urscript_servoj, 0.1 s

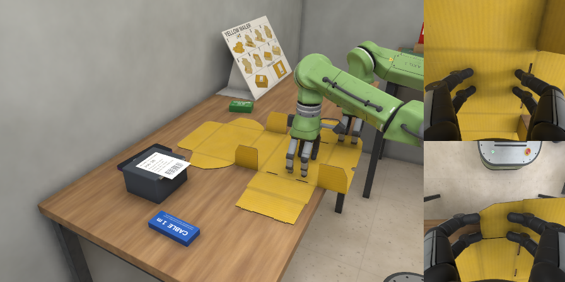R joints -2 -23 47 79 140 127 48, 417 -166 0, 0 8 -100, 0 100 8, 41, tips 19 -29 131, 18 28 131, -18 28 131, -18 -29 131. L joints -20 11 19 75 132 131 62, 504 43 16, 1 0 -100, 1 100 0, 72, tips 18 43 145, 18 -45 145, -18 -43 145, -18 43 145. Torso joints 691. Base. Camera 322 805 512, 46 -75 -48, -87 -50 -5
servoj([-0.0341, -0.4097, 0.8142, 1.3711, 2.4391, 2.2152, 0.8378]) # right
rq_move(172) # right
set_thumb([0.019, -0.029, 0.131]) # right
set_index([0.018, 0.028, 0.131]) # right
set_middle([-0.018, 0.028, 0.131]) # right
set_ring([-0.018, -0.029, 0.131]) # right
servoj([-0.3482, 0.1838, 0.3345, 1.3082, 2.3064, 2.2877, 1.0784]) # left
rq_move(110) # left
set_thumb([0.018, 0.043, 0.145]) # left
set_index([0.018, -0.045, 0.145]) # left
set_middle([-0.018, -0.043, 0.145]) # left
set_ring([-0.018, 0.043, 0.145]) # left
set_torso([0.691])
set_base([0.000, 0.000, 0.0000])

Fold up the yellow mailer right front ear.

servoj([-0.0413, -0.4000, 0.8099, 1.3626, 2.4422, 2.2162, 0.8443]) # right
rq_move(173) # right
set_thumb([0.019, -0.028, 0.131]) # right
set_ring([-0.018, -0.028, 0.131]) # right
servoj([-0.3442, 0.1936, 0.3058, 1.2881, 2.3370, 2.2484, 1.0988]) # left
rq_move(87) # left
set_thumb([0.018, 0.043, 0.146]) # left
set_index([0.018, -0.056, 0.145]) # left
set_middle([-0.018, -0.043, 0.146]) # left
set_ring([-0.018, 0.048, 0.147]) # left
set_torso([0.690])
set_base([0.000, 0.000, 0.0002])
